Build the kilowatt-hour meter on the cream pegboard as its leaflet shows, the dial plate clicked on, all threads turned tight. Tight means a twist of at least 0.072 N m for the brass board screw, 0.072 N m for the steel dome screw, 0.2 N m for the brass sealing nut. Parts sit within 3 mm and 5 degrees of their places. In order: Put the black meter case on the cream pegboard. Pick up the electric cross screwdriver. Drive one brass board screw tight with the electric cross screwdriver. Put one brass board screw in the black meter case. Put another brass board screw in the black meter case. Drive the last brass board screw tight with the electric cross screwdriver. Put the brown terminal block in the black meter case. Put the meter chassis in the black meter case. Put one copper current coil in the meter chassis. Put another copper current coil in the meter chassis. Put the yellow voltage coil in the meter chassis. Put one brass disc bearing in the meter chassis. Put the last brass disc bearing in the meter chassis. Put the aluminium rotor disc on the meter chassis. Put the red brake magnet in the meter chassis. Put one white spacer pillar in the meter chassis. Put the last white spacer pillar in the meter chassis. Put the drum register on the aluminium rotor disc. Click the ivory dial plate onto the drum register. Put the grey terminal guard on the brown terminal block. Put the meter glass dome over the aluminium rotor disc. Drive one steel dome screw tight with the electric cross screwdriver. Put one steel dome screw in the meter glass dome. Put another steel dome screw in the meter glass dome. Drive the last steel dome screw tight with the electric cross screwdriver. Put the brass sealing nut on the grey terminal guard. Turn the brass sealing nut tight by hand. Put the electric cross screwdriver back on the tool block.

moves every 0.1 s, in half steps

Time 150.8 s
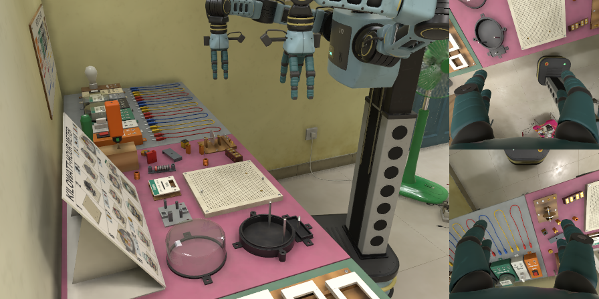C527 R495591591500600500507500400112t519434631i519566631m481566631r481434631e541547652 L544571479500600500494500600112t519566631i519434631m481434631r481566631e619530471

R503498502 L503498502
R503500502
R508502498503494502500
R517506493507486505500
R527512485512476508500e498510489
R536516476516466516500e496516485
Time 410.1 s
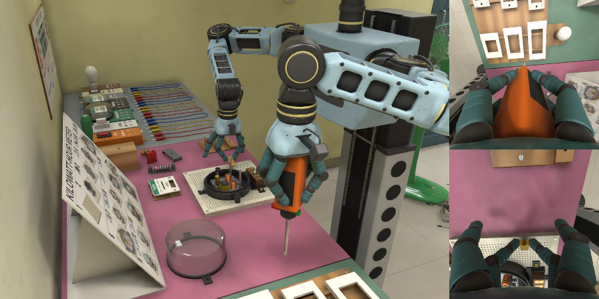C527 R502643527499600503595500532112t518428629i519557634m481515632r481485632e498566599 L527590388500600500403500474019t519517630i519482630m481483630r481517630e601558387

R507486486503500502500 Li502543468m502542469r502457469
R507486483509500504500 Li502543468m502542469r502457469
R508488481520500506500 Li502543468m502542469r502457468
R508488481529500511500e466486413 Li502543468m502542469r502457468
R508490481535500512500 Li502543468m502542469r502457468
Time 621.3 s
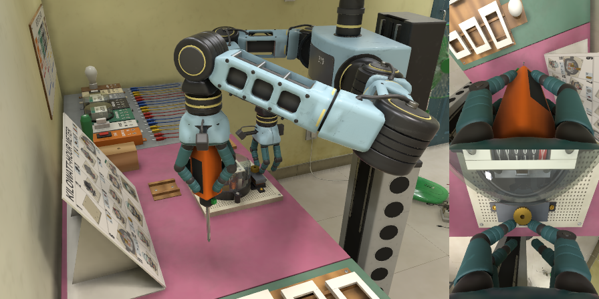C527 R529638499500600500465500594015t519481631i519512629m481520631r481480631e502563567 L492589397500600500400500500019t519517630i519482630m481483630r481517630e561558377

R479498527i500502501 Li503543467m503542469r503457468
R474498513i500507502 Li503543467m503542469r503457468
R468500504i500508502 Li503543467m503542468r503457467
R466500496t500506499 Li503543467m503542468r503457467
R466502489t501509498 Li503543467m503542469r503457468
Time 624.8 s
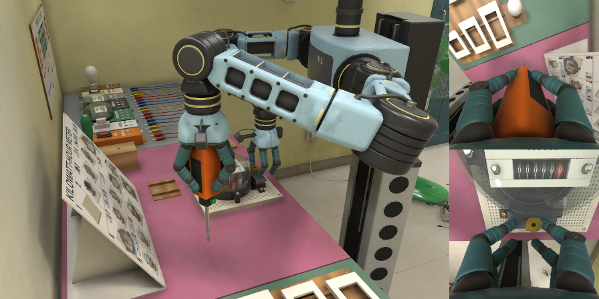C527 R528638494500600500465500594034t518481631i519531633m481520631r481480631e501564562 L492589398500600500400500500019t519517630i519482630m481483630r481517630e562558377

R523500523i500482497e501494516 Li503543467m504542469r503457468
R508498530i500482496 Li503543467m504542469r503457468
R499500529i500484496 Li503543467m504542468r503457467
Ri500488496 Li503543467m504542468r503457467
Li503543467m504542469r503457468
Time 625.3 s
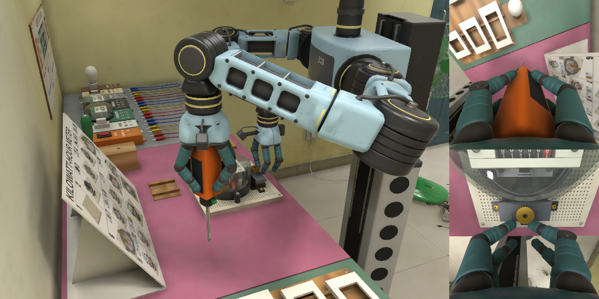C527 R530638498500600500465500594017t518480631i519513629m481520631r481480631e501563566 L492589397500600500400500500019t519517630i519482630m481483630r481517630e561558377

R501498506i500498499 Li503543467m504542469r503457468
Ri500501500 Li503543467m504542469r503457468
Ri500503501 Li503543467m504542468r503457467
Ri500504502 Li503543467m504542468r503457467
Ri500506502 Li503543467m504542469r503457468
R501500503i500506502 Li503543467m504542469r503457468
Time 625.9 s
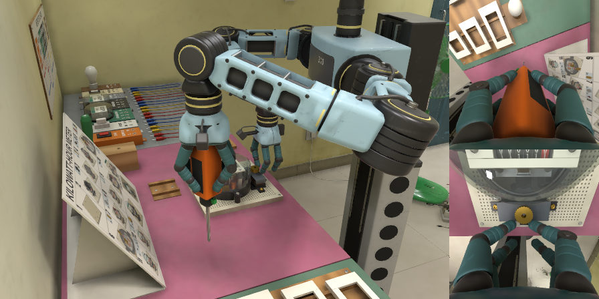C527 R530638498500600500465500594018t518480631i519515630m481520631r481480631e501563566 L492589397500600500400500500019t519517630i519482630m481483630r481517630e561558377

Li503543467m504542469r503457468
R501500503i500503501 Li503543467m504542468r504457467
Li503543467m504542468r504457467
Li503543467m504542469r504457468
Li503543467m504542469r504457468
Li503543467m504542469r504457468
Li503543467m504542468r504457467
R501500506 Li503543467m504542468r504457467
R495498514 Li503543467m504542469r504457468
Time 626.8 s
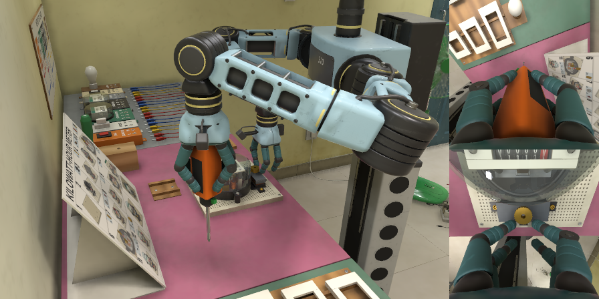C527 R529638498500600500465500594023t518480631i519520631m481520631r481480631e501563567 L492589397500600500400500500019t519517630i519482630m481483630r481517630e561558377

R488498524 Li503543467m504542469r504457468
R481498524 Li503543467m504542469r504457468
R477500518 Li503543467m504542468r504457467
R473500508t501502500 Li503543467m504542468r504457467
R467500499t501505499 Li503543467m504542469r504457468
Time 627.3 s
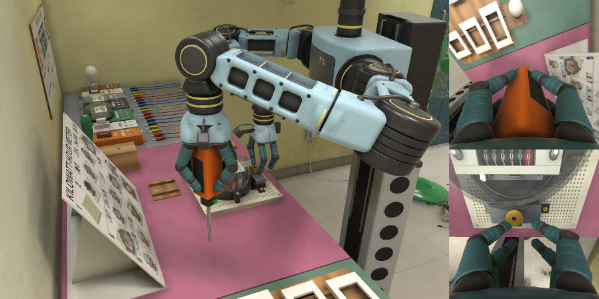C527 R527638501500600500464500593030t517474632i519520631m481520631r481480631e502562571 L492589397500600500400500500019t519517630i519482630m481483630r481517630e561558377

R465500490t502508499 Li503543467m504542469r504457468
R470502484t502512498 Li503543467m504542469r504457468
R485502480t502516497 Li503543467m504542468r504457467
R501500474t501516497 Li503543467m504542468r504457467
R513498470t500512497 Li503543467m504542469r504457468
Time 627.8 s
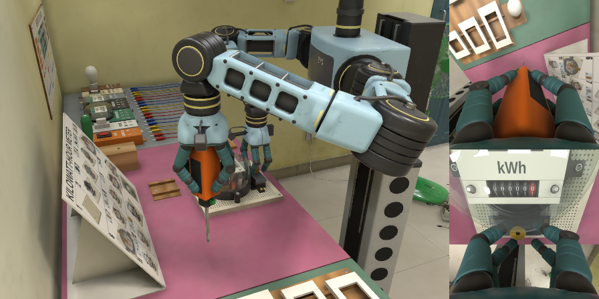C527 R522638498500600500464500593025t519478632i519520631m481520631r481480631e502563568 L491590397500600500400500500019t519517630i519482630m481483630r481517630e561558377

R520498468t500508498 Li503543467m504542469r504457468
R524498473 Li503543467m504542469r504457468
R527500482t499496501 Li503543467m504542468r504457467
R531500494t499493501 Li503543467m504542468r504457467
R537500503t499493502i500493499 Li504543467m504542469r504457468
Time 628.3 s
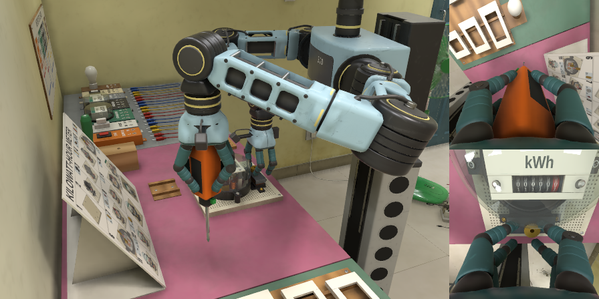C527 R525638493499600500465499594025t519486630i519527632m481520631r481480631e501563562 L491589397500600500400500500019t519517630i519482630m481483630r481517630e561558377

R537500513i500489498 Li504543467m504542469r504457468
R531500519i500485497 Li504543467m504542469r504457468
R516500526t500499500i500483496 Li504543467m504542468r504457467
R502500533i500483496 Li504543467m504542468r504457467
R493500539i500486496 Li504543467m504542469r504457468
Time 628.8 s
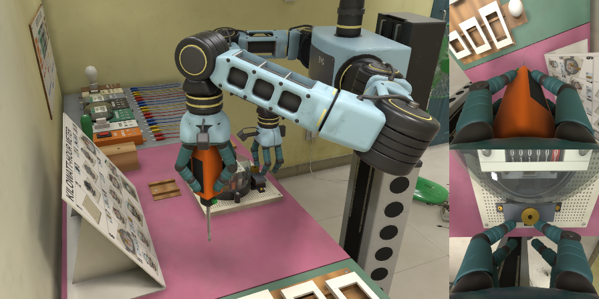C527 R530638496500600500465500594026t518480631i519522631m481520631r481480631e501563564 L492589397500600500400500500019t519517630i519482630m481483630r481517630e562559377

R485500539i500490497 Li504543467m504542469r504457468
R481498531i500497499 Li504543467m504542469r504457468
R476498520i500505502 Li504543467m504542468r504457467
R473500508i500508502 Li504543467m504542468r504457467
R467500499t501506499i500507502 Li504543467m504542469r504457468
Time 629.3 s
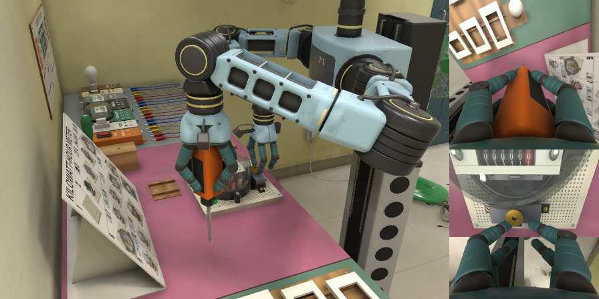C527 R527638501500600500464500593026t517473632i519515630m481520631r481480631e502562571 L492589397500600500400500500019t519517630i519482630m481483630r481517630e561558377

R465500490t501508498 Li504543467m504542469r504457468
R470502484t502512498 Li504543467m504542469r504457468
R485502480t502516497 Li504543467m504542468r504457467
R500500476t501516496i500501500 Li504543467m504542468r504457467
R513498470t500512496 Li504543467m504542469r504457468
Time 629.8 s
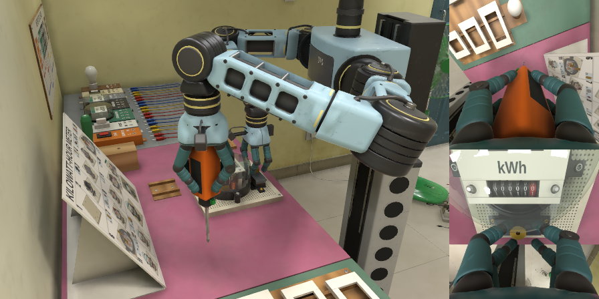C527 R522638498500600500464500593025t519478632i519519631m481520631r481480631e502563568 L491589397500600500400500500019t519517630i519482630m481483630r481517630e561558377

R520498468t500508497 Li504543467m504542469r504457468
R524498473t500504499 Li504543467m504542469r504457468
R527500482t500496501 Li504543467m504542468r504457467
R531500494t499493502 Li504543467m504542468r504457467
R537500503t499493502i500494499 Li504543467m504542469r504457468
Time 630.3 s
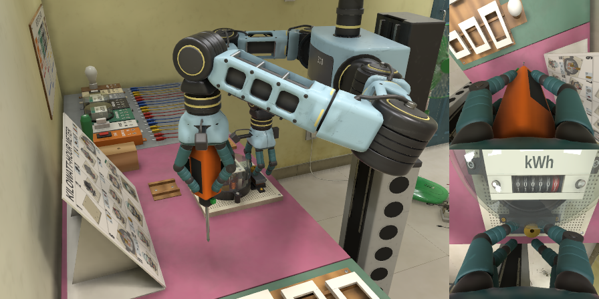C527 R525638493499600500465499594025t519486629i519527632m481520631r481480631e501563562 L491589397500600500400500500019t519517630i519482630m481483630r481517630e561558377

R537500513i500489499 Li504543467m504542469r504457468
R531500519t500498501i500485498 Li504543467m504542469r504457468
R516498526i500483497e502492518 Li504543467m504542468r504457467
R502500533i500483496 Li504543467m504542468r504457467
R493500539i500486496 Li504543467m504542469r504457468
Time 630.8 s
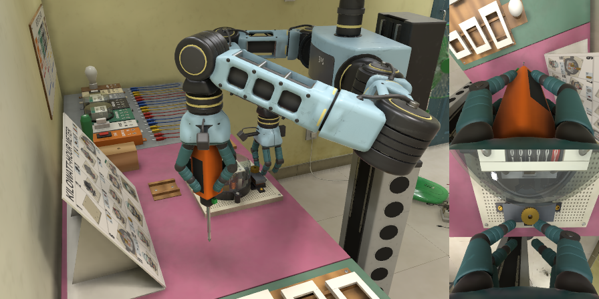C527 R530638496500600500465500594024t519480631i519520631m481520631r481480631e501563564 L492589397500600500400500500019t519517630i519482630m481483630r481517630e562558377

R485500539 Li504543467m504542469r504457468
R481498531i500498499 Li504543467m504542469r504457468
R476498520i500506502 Li504543467m504542468r504457467
R473500508i500508502 Li504543467m504542468r504457467
R467500499t501506499i500507502 Li504543467m504542469r504457468
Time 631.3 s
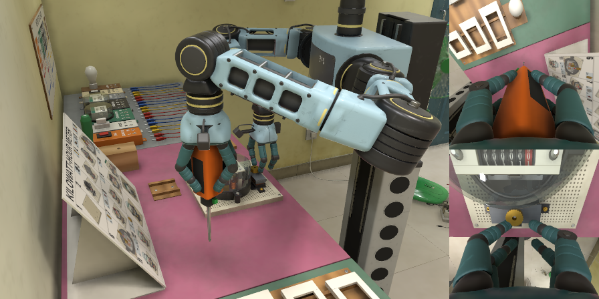C527 R527638501500600500464500593026t517473632i519516630m481520631r481480631e502562571 L492589397500600500400500500019t519517630i519482630m481483630r481517630e562558377

R465500490t501508498 Li504543467m504542469r504457468
R470502484t502512497 Li504543467m504542469r504457468
R485502480t502516497 Li504543467m504542468r504457467
R500500476t501516496 Li504543467m504542468r504457467
R513498470t500512497 Li504543467m504542469r504457468
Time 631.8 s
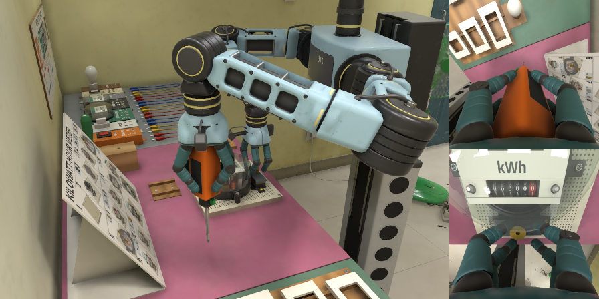C527 R522638497500600500464500593023t519480631i519520631m481520631r481480631e502562568 L491589397500600500400500501019t519517630i519482630m481483630r481517630e561558377

R520498468t500508497 Li504543467m504542469r504457468
R524498473t500504499 Li504543467m504542469r504457468
R527500482t499496501 Li504543467m504542468r504457467
R531500494t499493502 Li504543467m504542468r504457467
R537500503t499493502i500493499 Li504543467m504542469r504457468
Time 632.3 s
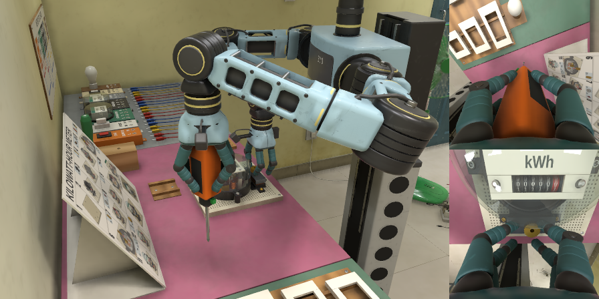C527 R525638493499600500465500594028t519484630i519529632m481520631r481480631e501563562 L491589397500600500400500500019t519517630i519482630m481483630r481517630e561558377

R537500513i500489498 Li504543467m504542469r504457468
R531500519t500498501i500485497 Li504543467m504542469r504457468
R516500526i500482496 Li504543467m504542468r504457467
R502500533i500483496 Li504543467m504542468r504457467
R491498538i500486496 Li504543467m504542469r504457468
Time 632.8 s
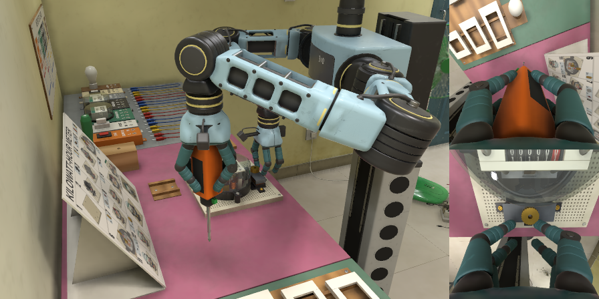C527 R530638496500600500465500594026t518480631i519522631m481520631r481480631e501563564 L492589397500600500400500500019t519517630i519482630m481483630r481517630e562558377

R485498539 Li504543467m504542469r504457468
R481498531i500497499 Li504543467m504542469r504457468
R476500520i500505502 Li504543467m504542468r504457467
R472500509i500508502 Li504543467m504542468r504457467
R468500500t501506499i500507502 Li504543467m504542469r504457468
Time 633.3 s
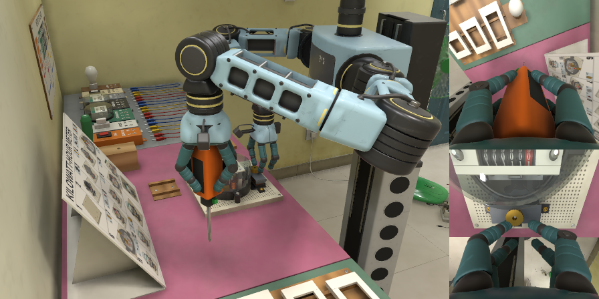C527 R527638501500600500464500593026t517473632i519515630m481520631r481480631e502562571 L492589397500600500400500500019t519517630i519482630m481483630r481517630e562558377

R467502492t501508498i500505501 Li504543467m504542469r504457468
R470502484t502512497 Li504543467m504542469r504457468
R483502479t502516497 Li504543467m504542468r504457467
R498500474t501516496 Li504543467m504542468r504457467
R512498469t501513497 Li504543467m504542469r504457468
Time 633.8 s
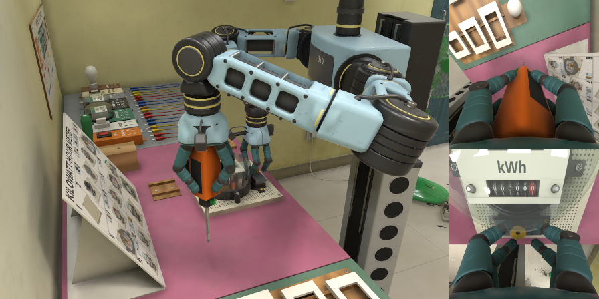C527 R522638497500600500464500593024t519480631i519520631m481520631r481480631e502562568 L491589397500600500400500501019t519517630i519482630m481483630r481517630e561558377

R520498468t500509497 Li504543467m504542469r504457468
R524498473t500504499 Li504543467m504542469r504457468
R527500482t499496501 Li504543467m504542468r504457467
R531500494t499493502i500497500 Li504543467m504542468r504457467
R537500503t499493502i500493499 Li504543467m504542469r504457468
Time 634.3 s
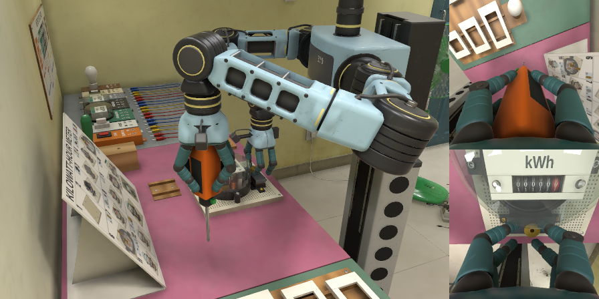C527 R525638493499600500465499594028t519484630i519529632m481520631r481480631e501563562 L491589397500600500400500500019t519517630i519482630m481483630r481517630e561558377

R537500513i500489498 Li504543467m504542469r504457468
R531500519i500485498 Li504543467m504542469r504457468
R516500526i500483497 Li504543467m504542468r504457467
R503500531i500483496 Li504543467m504542468r504457467
R499500526i500486496e502492526 Li504543467m504542469r504457468
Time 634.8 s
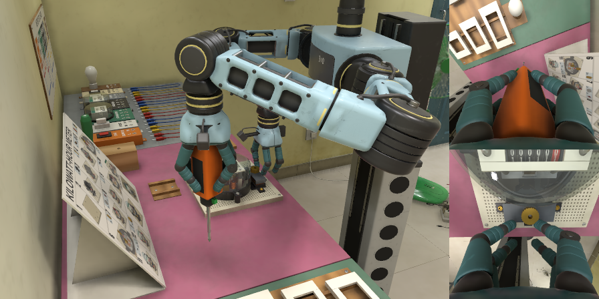C527 R530638496500600500465500594023t518480631i519520631m481520631r481480631e501563564 L492589397500600500400500500019t519517630i519482630m481483630r481517630e562558377

Ri500490497e502490511 Li504543467m504542469r504457468
R502498508i500495498 Li504543467m504542469r504457468
Ri500499500 Li504543467m504542469r504457467
Ri500505501 Li504543467m504542469r504457467
Ri500507502 Li504543467m504542468r504457467
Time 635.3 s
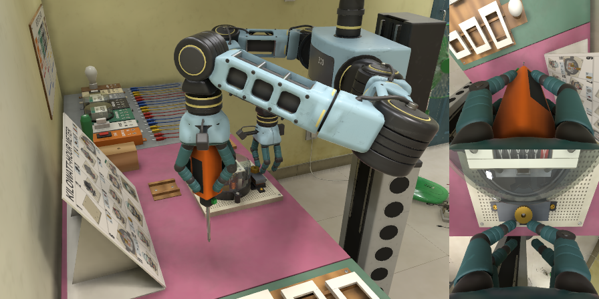C527 R529638498500600500465500594016t518480631i519513629m481520631r481480631e501562566 L492589397500600500400500500019t519517630i519482630m481483630r481517630e561559377

R499500504i500507502 Li504543467m504542469r504457468
R495500514 Li504543467m504542469r504457468
R488498524i500503501 Li504543467m504542469r504457467
R483498525 Li504543467m504542469r504457467
R477498518 Li504543467m504542468r504457467
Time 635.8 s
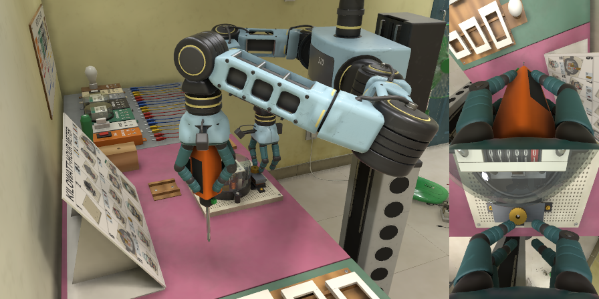C527 R528638500500600500465500594025t518478631i519519631m481520631r481480631e502561569 L492589397500600500400500500019t519517630i519482630m481483630r481517630e561559377

R473500508 Li504543467m504542469r504457468
R467500499t501505499 Li504543467m504542469r504457468
R465502490t502508499 Li504543467m504542469r504457467
R470502484t502511498 Li504543467m504542469r504457467
R485502480t502515497 Li504543467m504542468r504457467
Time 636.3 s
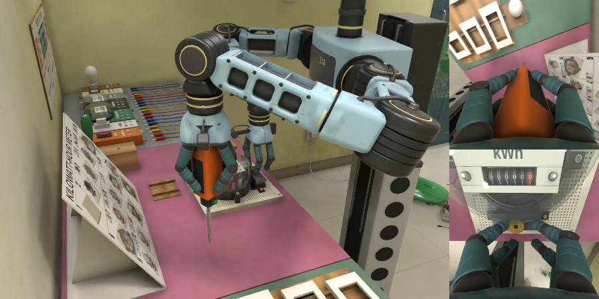C527 R523638499500600500464500593032t518472633i519520631m481520631r481480631e502561570 L492589397500600500400500500019t519517630i519482630m481483630r481517630e561559377

R500500476t501515497 Li504543467m504542469r504457468
R513498470t500512497 Li504543467m504542469r504457468
R520498468 Li504543467m504542469r504457467
R524498473 Li504543467m504542469r504457467
R527498482t500496501 Li504543467m504542468r504457467
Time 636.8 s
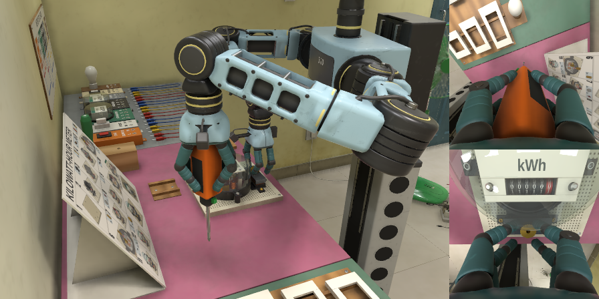C527 R524638494500600500465500594017t519487629i519521631m481520631r481480631e501562563 L492589397500600500400500500019t519517630i519482630m481483630r481517630e561559377

R531500494t500493502 Li504543467m504542469r504457468
R537500503i500493498 Li504543467m504542469r504457468
R537500513i500488498 Li504543467m504542469r504457467
R531500519i500484497 Li504543467m504542469r504457467
R515500527i500481496 Li504543467m504542468r504457467
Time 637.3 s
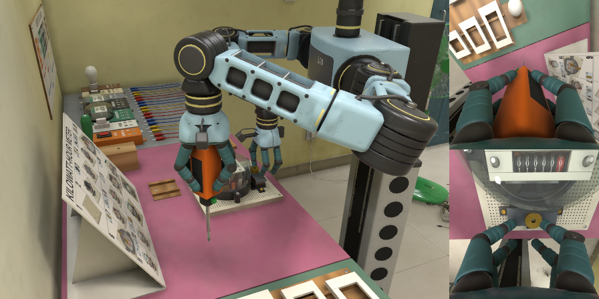C527 R529638494499600500465500594032t519481631i519529633m481520631r481480631e501562562 L492589397500600500400500500019t519517630i519482630m481483630r481517630e562559377

R500500534i500482496 Li504543467m504542469r504457468
R491500538i500485496 Li504543467m504542469r504457468
R485498539i500490497 Li504543467m504542469r504457467
R481498531i500496499 Li504543467m504542469r504457467
R476498520i500506502 Li504543467m504542468r504457467
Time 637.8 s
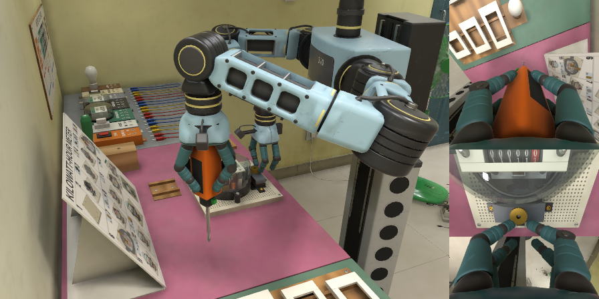C527 R528638500500600500465500594016t519479631i519511629m481520631r481480631e502561569 L492589397500600500400500500019t519517630i519482630m481483630r481517630e561559377

R472500509i500508502 Li504543467m504542469r504457468
R467500502t500506499i500508502 Li504543467m504542469r504457468
R467502492t501509498 Li504543467m504542469r504457467
R471502485t501513497 Li504543467m504542469r504457467
R485502480t501516496 Li504543467m504542468r504457467
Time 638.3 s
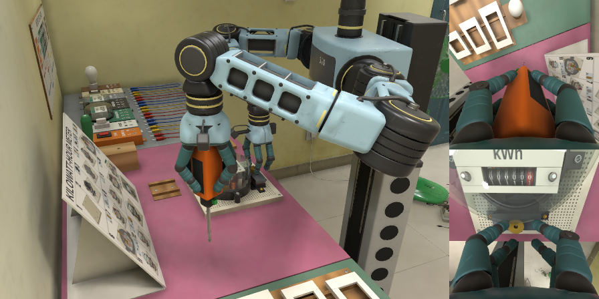C527 R523638499500600500464500593031t518472633i519519631m481520631r481480631e502562570 L492589397500600500400500500019t519517630i519482630m481483630r481517630e561559377

R501500474t500515496 Li504543467m504542469r504457468
R513498470t500512497 Li504543467m504542469r504457468
R520498468t500508498 Li504543467m504542469r504457467
R524498473 Li504543467m504542469r504457467
R527500482t500496501 Li504543467m504542468r504457467
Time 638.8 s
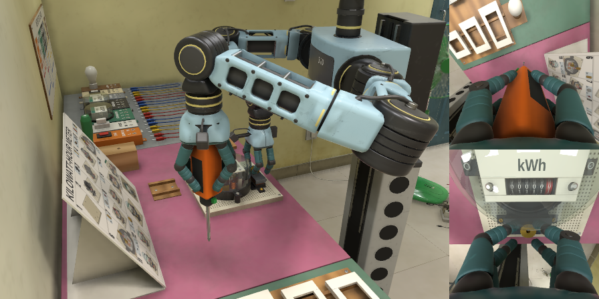C527 R524638494500600500465500594019t519488629i519523632m481520631r481480631e501562563 L492589397500600500400500500019t519517630i519482630m481483630r481517630e561559377

R531500494t500493502 Li504543467m504542469r504457468
R537500503t500493502i500493499 Lt498473486i504543467m504542469r504457468
R535500512i500488498 Li504543467m504542469r504457467
R530500521i500484497 Li504543467m504542469r504457467
R515500527i500481496 Li504543467m504542468r504457467
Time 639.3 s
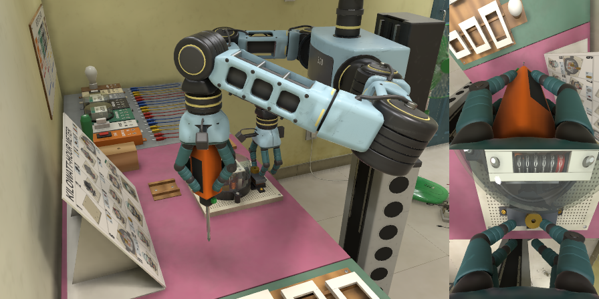C527 R529638494499600500465500594033t519480631i519529633m481520631r481480631e501562562 L492589397500600500400500500019t519517630i519482630m481483630r481517630e562559377

R503500534i500482496 Li504543467m504542469r504457468
R493498539i500485496 Li504543467m504542469r504457468
R485498539i500490497 Li504543467m504542469r504457468
R481498531i500497499 Li504543467m504542468r504457467
R476500520i500506502 Li504543467m504542468r504457467
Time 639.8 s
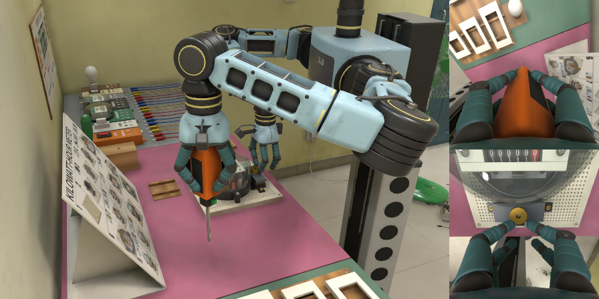C527 R528638500500600500465500594017t519478631i519511628m481520631r481480631e502562569 L492589397500600500400500500019t519517630i519482630m481483630r481517630e561559377

R472500509i500508503 Li504543467m504542469r504457468
R467500499t500505499i500508502 Li504543467m504542469r504457468
R465502490t501508499 Li504543467m504542469r504457468
R470502484t502512498e497492483 Li504543467m504542468r504457467
R485502480t502516497e497496473 Li504543467m504542468r504457467
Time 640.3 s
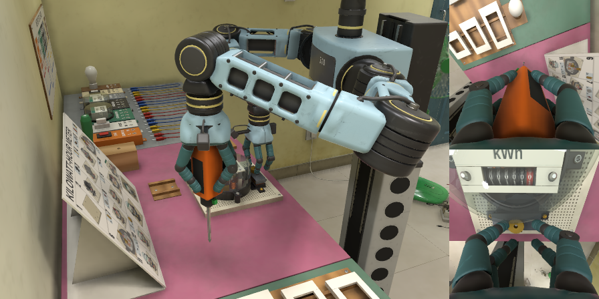C527 R523638499500600500464500593032t518471633i519520631m481520631r481480631e502562570 L492589397500600500400500500019t519517630i519482630m481483630r481517630e561559377

R501500474t501516496 Li504543467m504542469r504457467
R513500470t500512497 Li504543467m504542469r504457468
R520498468 Li504543467m504542469r504457468
R524498473 Li504543467m504542468r504457467
R527498482t499496501 Li504543467m504542468r504457467
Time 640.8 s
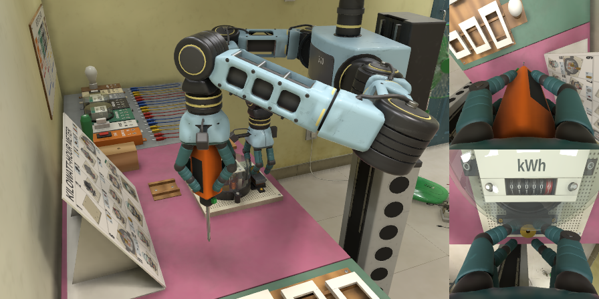C527 R524638494500600500465500594019t519488629i519523631m481520631r481480631e501562563 L492589397500600500400500500019t519517630i519482630m481483630r481517630e561558377

R532500493t499493502 Li504543467m504542469r504457468
R537500503i500492499 Li504543467m504542469r504457468
R535500512t500496501i500488498 Li504543467m504542469r504457467
R530498521i500483497 Li504543467m504542469r504457467
R518498527i500480496 Li504543467m504542468r504457467
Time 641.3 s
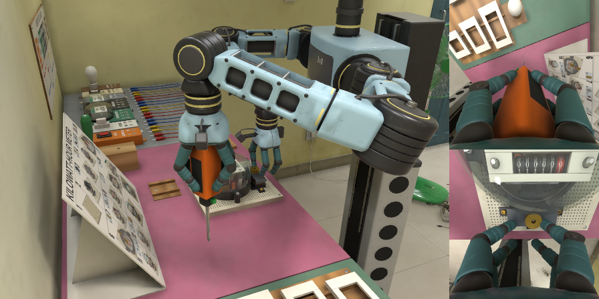C527 R529638494500600500465500594033t518480631i519529633m481520631r481480631e501562562 L492589397500600500400500500019t519517630i519482630m481483630r481517630e562558377

R503498534i500481496 Li504543467m504542469r504457468
R491500538i500485496 Li504543467m504542469r504457468
R485500539i500490497 Li504543467m504542469r504457467
R481500531i500495498 Li504543467m504542469r504457467
R476500520i500505501 Li504543467m504542468r504457467
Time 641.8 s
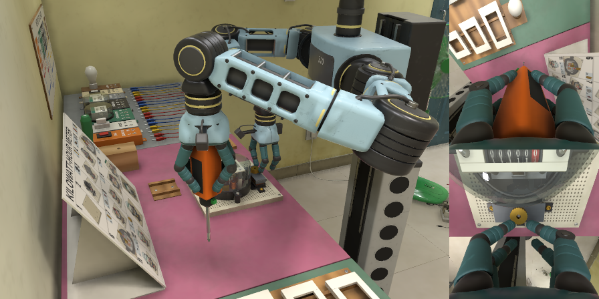C527 R528638500500600500465500594015t518480631i519511629m481520631r481480631e502561569 L492589397500600500400500500019t519517630i519482630m481483630r481517630e561558377

R472500509i500509502 Li504543467m504542469r504457468
R467500502t501505499i500509503 Li504543467m504542469r504457468
R467500492t501508498 Li504543467m504542469r504457467
R470502484t502511498 Li504543467m504542469r504457467
R480502476t502515497 Li504543467m504542468r504457467
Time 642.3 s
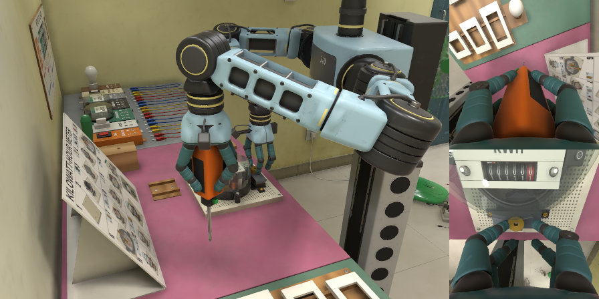C527 R524638499500600500464500593032t518471633i519519631m481520631r481480631e502561570 L492589397500600500400500500019t519517630i519482630m481483630r481517630e561558377

R497502473t502516496 Li504543467m504542469r504457468
R511498471t501513496 Li504543467m504542469r504457468
R520496468 Li504543467m504542469r504457467
R524498473t500503499 Li504543467m504542469r504457467
R527500482t499496502 Li504543467m504542468r504457467
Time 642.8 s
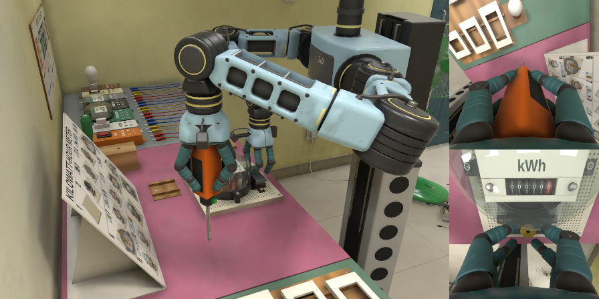C527 R524638494500600500465500594018t519487628i519521632m481520631r481480631e501562563 L492589397500600500400500500019t519517630i519482630m481483630r481517630e561558377

R531500494t499493503 Li504543467m504542469r504457468
R535500505i500492498 Li504543467m504542469r504457468
R535500512t500496501i500488497 Li504543467m504542469r504457467
R532498520i500484496 Li504543467m504542469r504457467
R518498527i500481496 Li504543467m504542469r504457468
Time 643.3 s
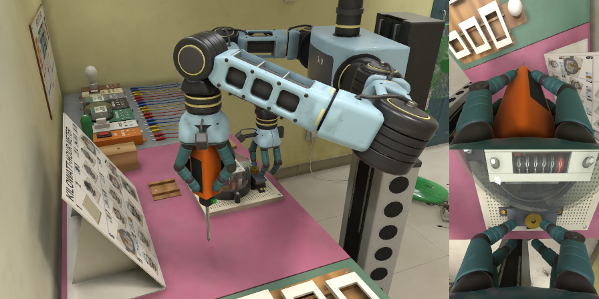C527 R529638494500600500465500594034t519480631i519530632m481520631r481480631e501562562 L492589397500600500400500500019t519517630i519482630m481483630r481517630e562558377

R503500531i500481496 Li504543467m504542469r504457468
R496500527i500485496 Li504543467m504542468r504457467
Li504543467m504542469r504457467
Ri500495498 Li504543467m504542469r504457467
Ri500499500 Li504543467m504542469r504457468
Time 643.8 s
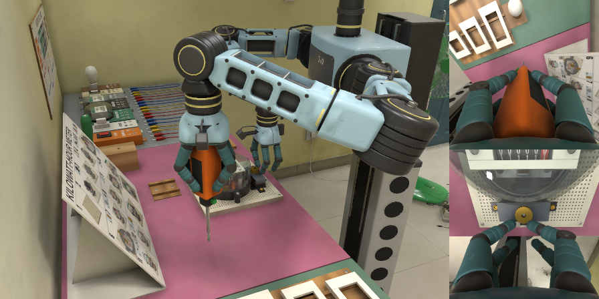C527 R529638498500600500465500594015t519480631i519511628m481520631r481480631e501562566 L492589397500600500400500500019t519517630i519482630m481483630r481517630e561558377

Ri500502501 Li504543467m504542469r504457468
Ri500504502 Li504543467m504542469r504457468
Rt500497500i500509502m500504500r500496500 Li504543467m504542469r504457467
Ri500510502 Li504543467m504542469r504457467
Rt500497500m500503500 Li504543467m504542469r504457468
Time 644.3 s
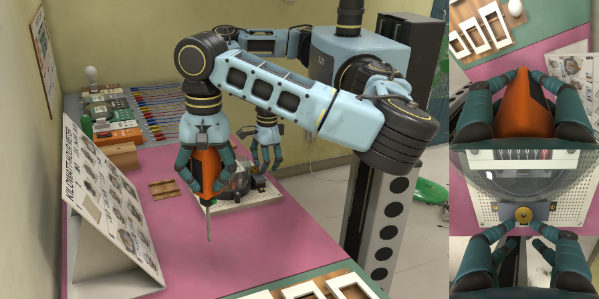C527 R529638498500600500465500594024t519478631i519518630m481522631r481478631e501562566 L492589397500600500400500500019t519517630i519482630m481483630r481517630e561558377

Ri500505501 Li504543467m504542469r504457468
R501500503500498500500 Li504543467m504542468r504457467
R493500503500488500500 Li504543467m504542469r504457467
R488500504500478500500 Li504543467m504542469r504457467
R486500503500468500500 Li504543467m504542469r504457468
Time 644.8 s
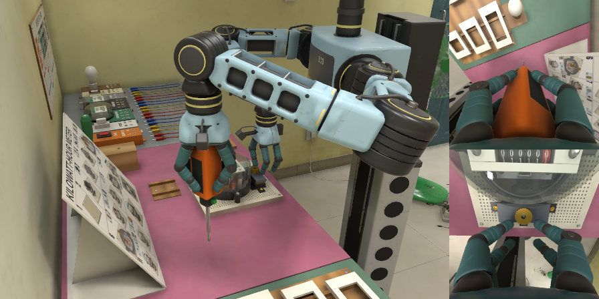C527 R528638498500600500461500592030t519476631i519523631m481524631r481476631e501562566 L492589397500600500400500500019t519517630i519482630m481483630r481517630e561558377

R488500504500462500500 Li504543467m504542469r504457468
R488500504500460500500 Li504543467m504542469r504457468
R489500505500460500500e501488503 Li504543467m504542469r504457467
R491500503499460502500 Li504543467m504542469r504457467
R492500504499462502500 Li504543467m504542468r504457467
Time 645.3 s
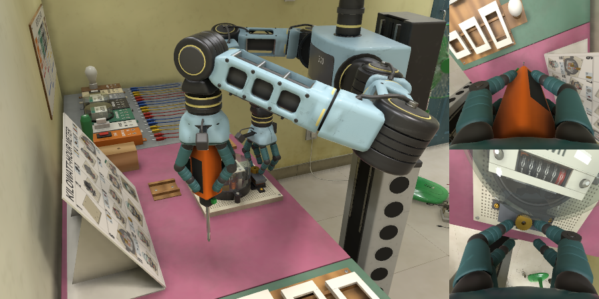C527 R526638498500600500438500579030t519476631i519523631m481524631r481476631e502560567 L492589397500600500400500500019t519517630i519482630m481483630r481517630e561558377

R495500504499472502500 Li504543467m504542469r504457468
Li504543467m504542469r504457468
R501500503500494500500 Li504543467m504542469r504457467
Li504543467m504542469r504457467
Li504543467m504542469r504457468
